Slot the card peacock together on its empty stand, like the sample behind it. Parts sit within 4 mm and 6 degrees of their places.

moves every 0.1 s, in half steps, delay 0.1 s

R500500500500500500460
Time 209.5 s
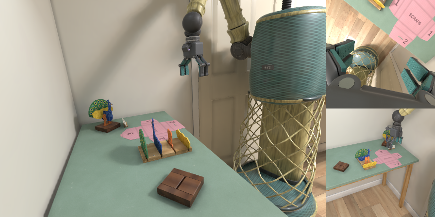C517 R537521455500600500440500580112e582377525

R494502490500498500460
R483506475500494500460
R471512456500480500460
R461516441500462500460
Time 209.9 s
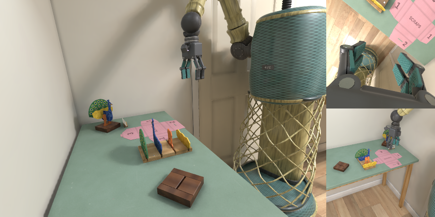C517 R533522450500600500434500575068e578380522

R454518436500450500462
R452520433500446500500
R453518431500444500500
R455518432498442500500
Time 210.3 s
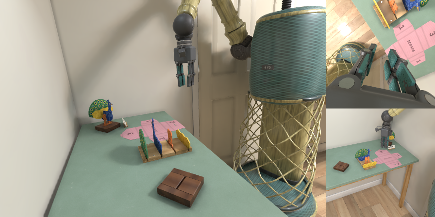C517 R523526435500600501410500544030e563391517

R454520434498442501500
R454522434498444501500
R455524432498444500500
R456530434500442500500e441572474
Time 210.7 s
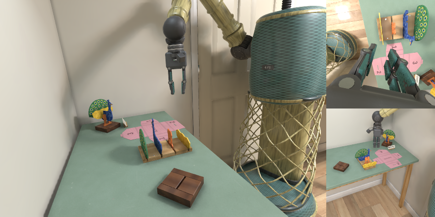C517 R512530420501600500400501501030e549405512

R459540441500448502500
R462548446498458501500
R473550457498474501500
R487546476500490502500
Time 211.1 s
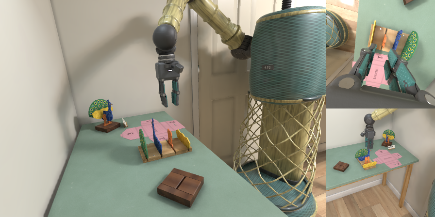C517 R504540408500600500405501470030e539420504

R496532491
hold
R500500500498500500500
hold
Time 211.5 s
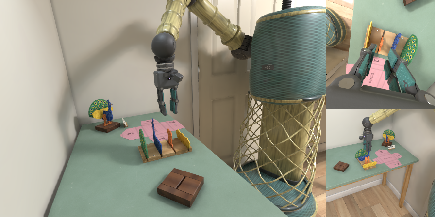C517 R503544407500600500405500469030e538422502

hold
R502512500
R500532500
R498558500
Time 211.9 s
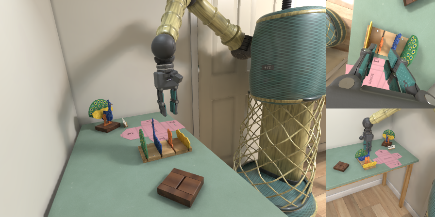C517 R503548407500600500405500469030e538424501

R498578500500500502500
R500580500e484542480
R500568500e483540484
R500552500
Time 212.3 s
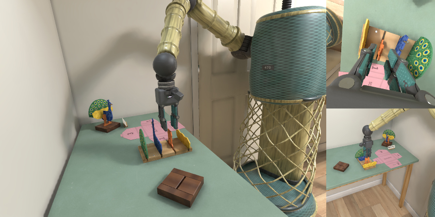C517 R503564407500600500405500469030e534433496

R500538500
R502522500
hold
hold
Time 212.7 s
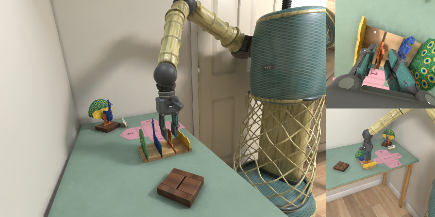C517 R502570407499600500405499469030e534436494

hold
R500500500498500500470
hold
hold
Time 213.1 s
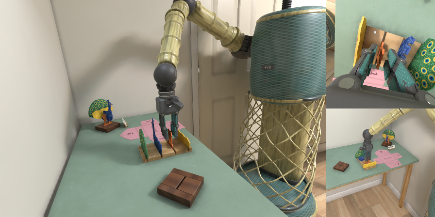C517 R502570407500600499405499469007e533436495

hold
hold
R500488498
R502468500
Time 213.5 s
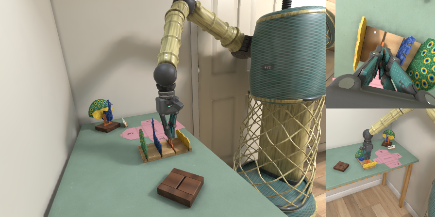C517 R502569407500600499405499469004e534435495

R502446490500502500500
R503432472500506500500
R505440452502514500500
R507460438502524500500
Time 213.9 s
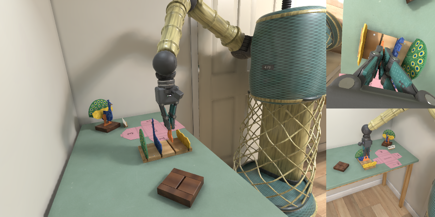C517 R503556401500600499403499474004e538430494

R508476430500532500500
R508484430500534500500
R506490430500534500500
R507494428500536500500e525528446
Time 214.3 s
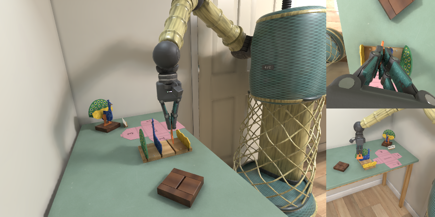C517 R505552386500600500400500499004e544433481

R507496428500536502500
R506498430498534501500
R508500430498534500500
R508504430500534500500
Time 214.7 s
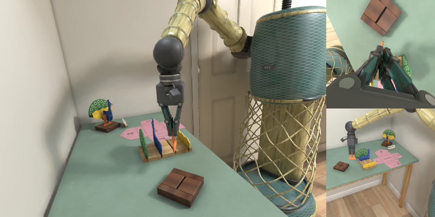C517 R506551370500600500403500526004e550441469

R507508428500534502500
R509512428500534502500
R507522436498528500500
R506534442498520500500
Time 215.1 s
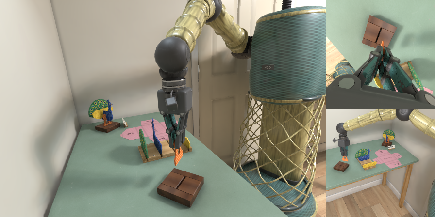C517 R508554355500600500413500549004e556454456

R503540460
R503536480500504502500
R501522494
hold
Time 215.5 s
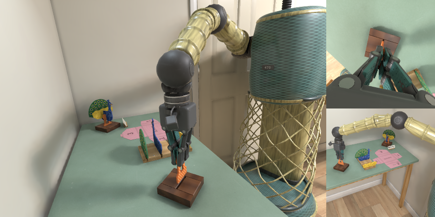C517 R508562349500600500415500553004e558464451

hold
hold
R500500500
R498506501
R496514501
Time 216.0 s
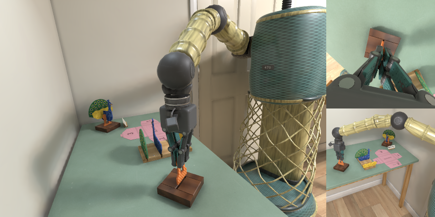C517 R508562349500600500415500553004e558464451

R496518501500498502500
R500518502
R502518500
R502518500
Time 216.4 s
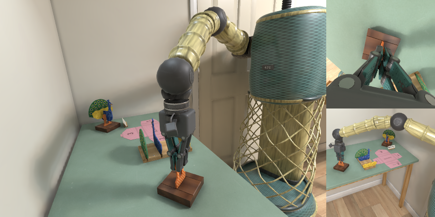C517 R507566349499600499415499553004e558466450

R500520500
R500518500
hold
R500502500
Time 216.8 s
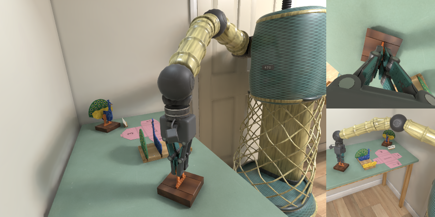C517 R507569349499600499415500553004e558468450

hold
hold
R500500500
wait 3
R500500500500500500524
hold
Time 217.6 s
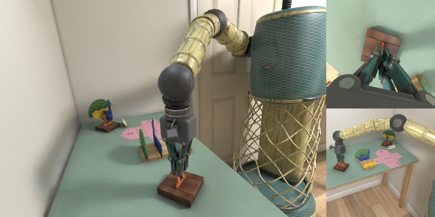C517 R507569349499600499415499553006e558468450

hold
hold
R500490500
R500470500
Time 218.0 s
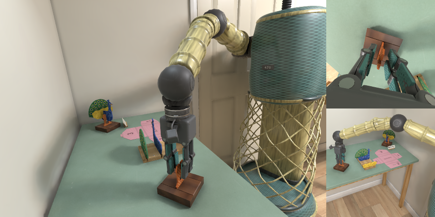C517 R507568349499600499415499553030e558467450

R499448504
R496430516
R490430533502494499500
R481452555502480499500
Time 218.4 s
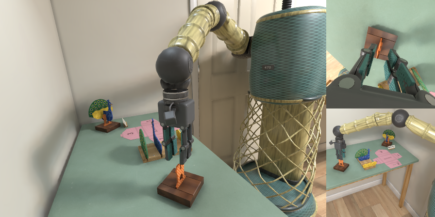C517 R506555353499600500414499551030e557456454

R476478568500470500500
R474494574500464500500
R476502575500462498500
R477506573500462498500
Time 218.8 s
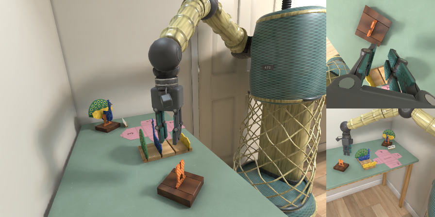C517 R501553369499600499404499527030e550444466

R475510572502462500500e459478558
R475512570502462500500
R475516570500462498500
R478520569500462498500
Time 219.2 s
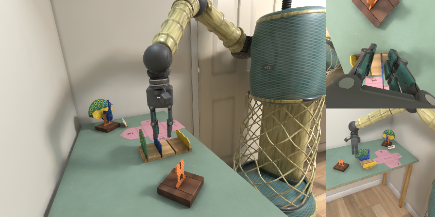C517 R495555384499600500400499498030e541440479

R478524569500464500500
R478532569500466500500
R479542561502470500500
R485550544502482500500
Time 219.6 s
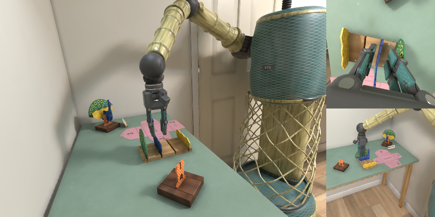C517 R491563399499600500404499472030e534440490

R492552527
R497542512
R499528504500500500500
R500512500
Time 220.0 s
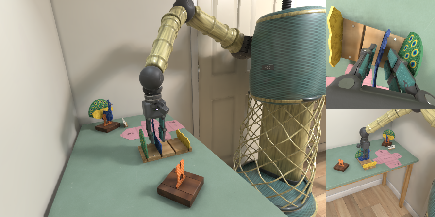C517 R489572403499600500405499469030e532444490

hold
hold
hold
R500500500500500500470
hold
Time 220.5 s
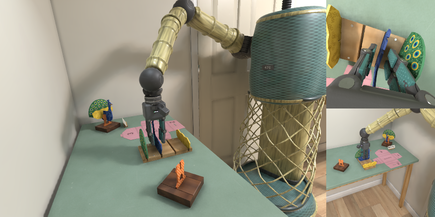C517 R489573403499600500405499469027e532445490

hold
hold
R500498500
R500480500
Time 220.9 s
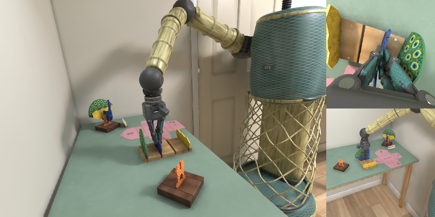C517 R489573403499600500405499469003e532445490

R500458498
R505438487500508500500e511470507
R510428474500518500500e520466494
R513440464500536500500e530470478
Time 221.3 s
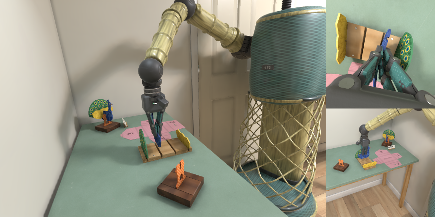C517 R490561400499600500403499475003e534438491

R514456460500554500500e533480465
R516472461502562500500e535488455
R514474460500562500500
R514478460500562500500
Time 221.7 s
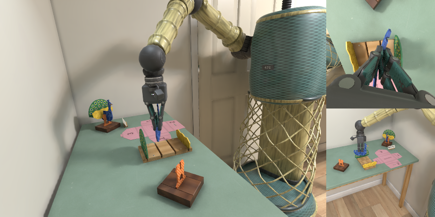C517 R493553391500600500402500519003e542434482

R514480460500564500500
R514482458500564500500
R514482458500564502500
R514484458500564502500
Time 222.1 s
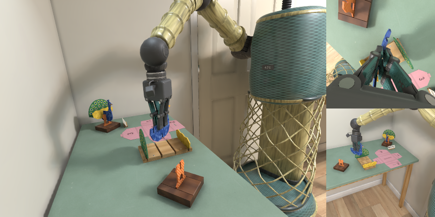C517 R496549382500600500423500564003e551434472

R514484458500564500500
R514486458500562500500
R514488458500562500500
R516486457500564500500
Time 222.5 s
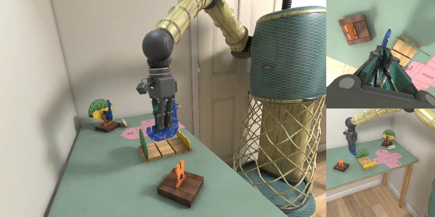C517 R499546373500600501462499592003e559436463

R515486456500564502500e529516466
R515488456500564502500
R515492456498564500500
R517494455498564500500e522528468
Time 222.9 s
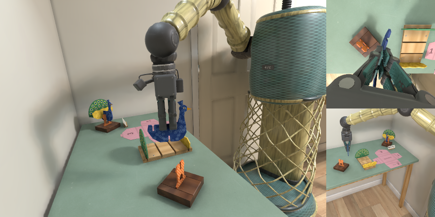C517 R502543363500600500510500599003e565441455

R515496454500562502500e510532476
R516506450500554502500e499544479
R519520447500542500500e500558475
R514530458500526500500e502554476
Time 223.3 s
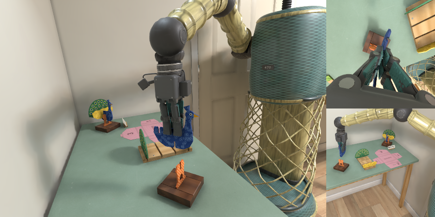C517 R506545352500600501549499587003e566451449

R507530477
R503520495
hold
hold
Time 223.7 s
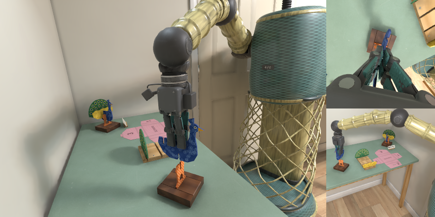C517 R507549349500600500553500585003e566456447

hold
R502508500
R503516503500502500500
R503520503
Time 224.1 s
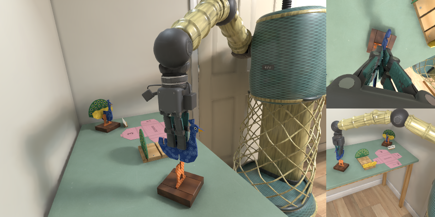C517 R507551349500600500553500585003e566456447

R502520500
R500524500
R500528500
R500530500
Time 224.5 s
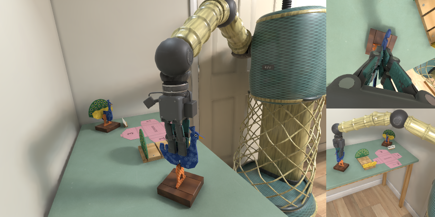C517 R507556350500600500554500584003e566459446

R502532500
R502530500
R502526500
R500512500
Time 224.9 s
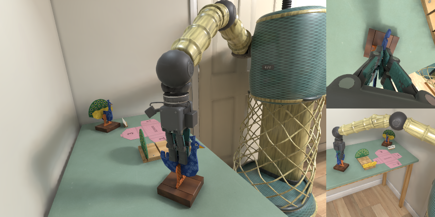C517 R507562350500600500554500584003e565462446

R500500500
hold
hold
R500500500500500500524
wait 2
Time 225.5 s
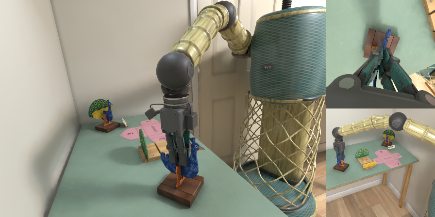C517 R507562350500600500553500584019e565462446

hold
R502488500
R500468500
R500438500
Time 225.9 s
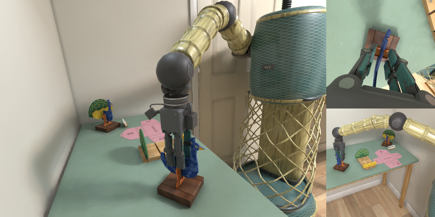C517 R508561350500600500553500584030e566460446

R500412500
R500402500
R500406500
R501424515500496498500
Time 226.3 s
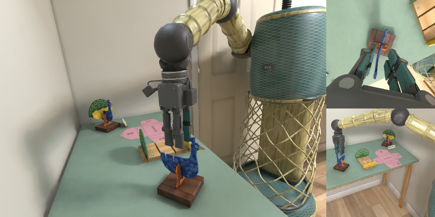C517 R507542350500600500553500585030e568450448

R505452540500488498500
R507478557500474500500
R508500562500456500500e483438547
R507514555500442498500
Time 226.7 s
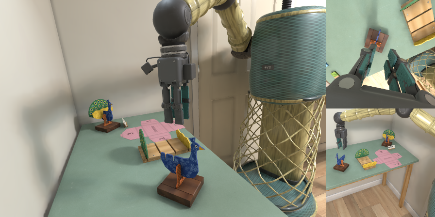C517 R509533359500600500540500592030e567435457

R504522550500438498500
R506524551500438500500
R509524549502438500500
R507522549502438500500
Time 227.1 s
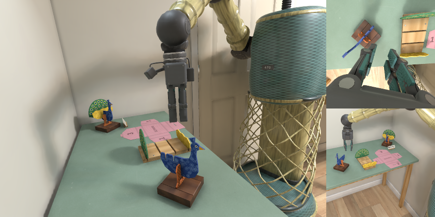C517 R510538370500600500494500600030e562428466

R505526547500438498500
R505528548500438498500e460492546
R507526547500440500500e463494545
R507524547500440500500e465494543
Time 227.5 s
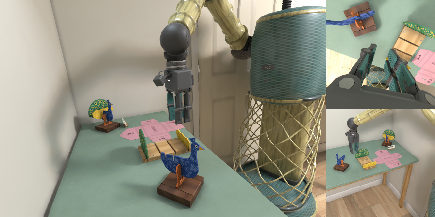C517 R511544381500600500448500586030e554425476

R507526547502438500500e465498543
R507526547500438500500e465500543
R507528549500438498500e465502545
R505528547500438498500e463508543
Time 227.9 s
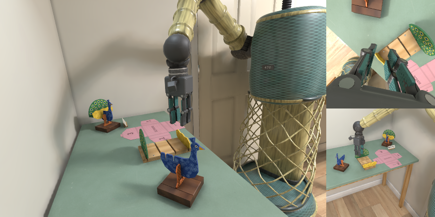C517 R513550391499600500415500552030e546425486

R506530545500438500500e464512541
R508532543500438500500e464514541
R506534543500438500500e464516539
R506540543500440500500e465520537
